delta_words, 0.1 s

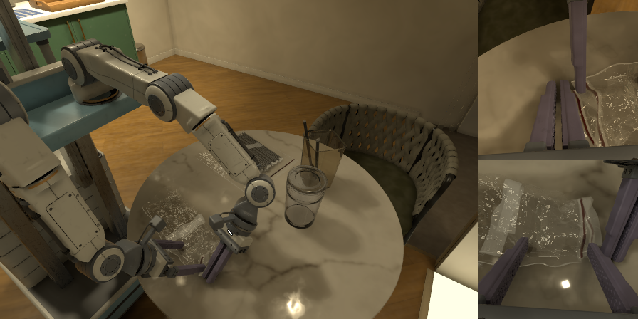R -127 643 391, 52 72 46, 69 -3 -73, 80. L -72 645 341, -49 76 -42, -66 0 75, 6. Camera 1411, 0 64 77, 100 0 0

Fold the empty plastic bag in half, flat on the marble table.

R right 2 down 1 away 1 ccw 4 open 1 L left 1 down 2 tipaway 0 open 2
